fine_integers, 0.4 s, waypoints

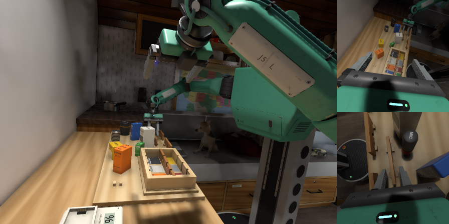R 464 -388 809, 11 56 -82, 98 -20 0, 35. L 630 99 1120, -6 -81 -59, -100 6 1, 110. Camera 833 534 1096, -43 -89 -15, -90 42 10
46378,-38813,80885,-20710,-16988,-6540,3487,62961,9913,112048,15965,-16908,7964,11000

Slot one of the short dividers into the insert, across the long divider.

46319,-38842,80976,-20822,-16961,-6544,0,62957,9933,112043,15956,-16906,7983,11000
